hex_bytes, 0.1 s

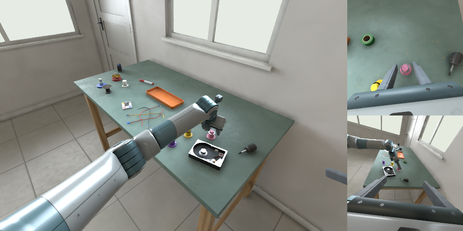R 447 365 290, -41 40 82, 86 -11 49, 128. L 192 588 654, 28 85 45, 85 0 -53, 54. Camera 632, 0 60 80, 100 0 0

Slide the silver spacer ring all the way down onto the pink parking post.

8008008008008008000008477F9745800800800942
